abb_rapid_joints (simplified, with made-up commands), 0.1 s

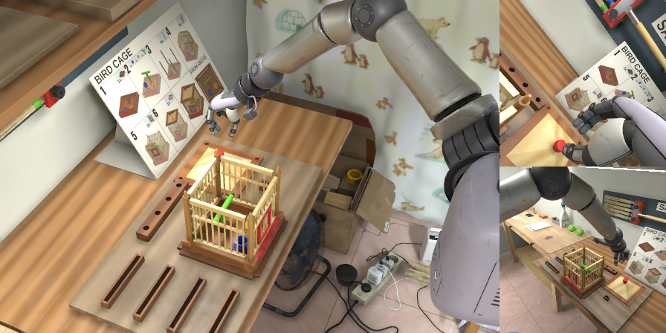R joints 130 38 -10 80 18 -8 -47, 555 -432 181, 0 0 -100, 98 -20 0, 22, tips 13 22 105, 20 57 105, 6 57 105, -8 34 55. Torso joints 824. Base. Camera 278 583 1019, 15 -73 -67, -98 -21 0
MoveAbsJ [129.6,38.5,-9.8,80.1,18.1,-8.4,-47.2], v10, fine, tool0;
g_MoveTo 22.3;
Set_thumb [12.6,21.9,104.5];
Set_index [20.0,56.7,105.3];
Set_middle [5.6,56.9,105.2];
Set_ring [-8.0,33.6,55.5];
Set_torso [824.2];
Set_base [0.0,0.0,0.0];

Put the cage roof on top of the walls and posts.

MoveAbsJ [111.3,42.1,0.5,59.9,18.1,-14.6,-49.1], v1000, fine, tool0;
Set_thumb [12.6,21.6,104.5];
Set_index [20.0,56.9,105.4];
Set_middle [6.1,56.8,105.2];
Set_ring [-8.8,33.1,55.4];
Set_base [-0.2,0.0,0.0];
